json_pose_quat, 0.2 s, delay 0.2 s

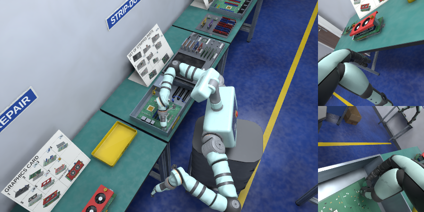R 403 46 28, 0 -1 -100, -15 99 -1, 8, tips 13 25 104, 13 53 105, 5 37 53. L 318 489 113, 0 0 -100, -87 -50 0, 81, tips 13 10 103, 18 -89 104, 3 -90 105. Base. Camera 143 913 1511, 19 -57 -80, -97 -23 -6
{"right": {"position": [0.403, 0.046, 0.028], "rotation": [0.002, 0.077, -0.997, 0.003], "gripper": 0.008, "thumb": [0.013, 0.025, 0.104], "index": [0.013, 0.053, 0.105], "middle": [0.005, 0.037, 0.053]}, "left": {"position": [0.318, 0.489, 0.113], "rotation": [0.001, 0.866, -0.499, -0.002], "gripper": 0.081, "thumb": [0.013, 0.010, 0.103], "index": [0.018, -0.089, 0.104], "middle": [0.003, -0.090, 0.105]}, "base": [0.000, 0.000, 0.000]}

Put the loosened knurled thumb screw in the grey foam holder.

{"right": {"position": [0.402, 0.046, 0.029], "rotation": [0.000, -0.314, -0.949, 0.001], "gripper": 0.011, "thumb": [0.013, 0.024, 0.104], "index": [0.012, 0.056, 0.105], "middle": [0.005, 0.037, 0.061]}, "left": {"position": [0.319, 0.489, 0.113]}, "base": [0.000, 0.000, -0.001]}
